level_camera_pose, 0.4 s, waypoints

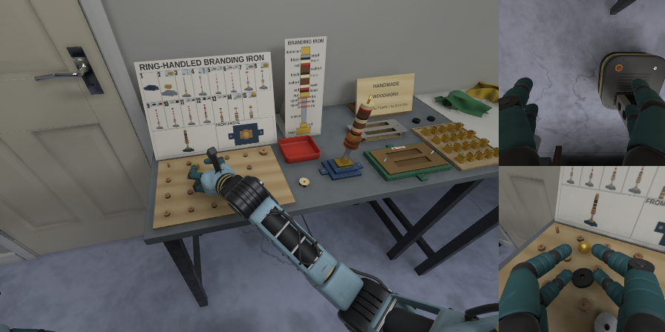R -127 457 439, -56 40 73, 79 -1 61, 22, tips 19 -19 131, 19 19 131, -19 22 132, -19 -20 132. L -401 514 37, 0 100 0, 98 0 21, 112, tips 19 66 131, 19 -66 131, -19 -66 131, -19 66 131. Base. Head -12 45. Camera 1302, 0 71 71, 100 0 0
R468614360444540573579499561022t500500500i500500500m500500500r500500500 L400628259500600500598500521112t500500500i500500500m500500500r500500500 B500500500 E500500

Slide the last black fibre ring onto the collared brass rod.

R478598361445539574580500560023m500494498r500504498
